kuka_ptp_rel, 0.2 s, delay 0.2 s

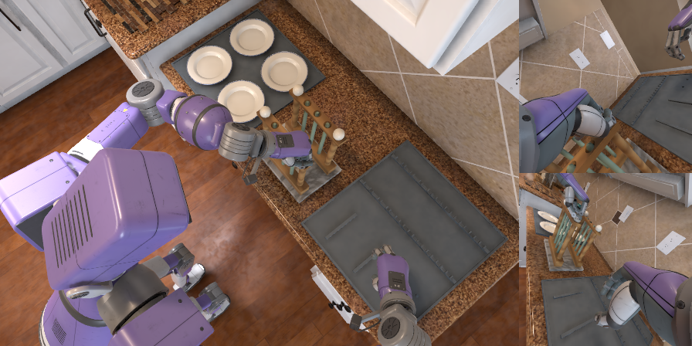R joints 78 87 -51 99 112 -49 -34, 495 -380 229, 14 10 -98, 79 59 18, 33, tips 15 23 124, 23 71 126, 6 71 125, -10 40 66. L joints 101 23 -70 108 40 -72 51, 551 -69 258, 24 -14 -96, -83 49 -28, 0, tips 35 -65 102, 21 -42 63, 5 -41 62, -10 -38 59. Torso joints 419. Base. Camera 273 -269 1118, 19 27 -94, 74 -67 -5

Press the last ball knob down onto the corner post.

R: PTP_REL {A1 -0.07, A2 0.46, A3 -0.02, A4 0.48, A5 0.22, A6 0.27, A7 0.02}
R: GRIP(33.1)
L: PTP_REL {A1 2.61, A2 0.19, A3 0.74, A4 0.57, A5 2.64, A6 -1.50, A7 0.03}
L: SET_middle({middle_x 1.0, middle_y 0.0, middle_z 0.6})
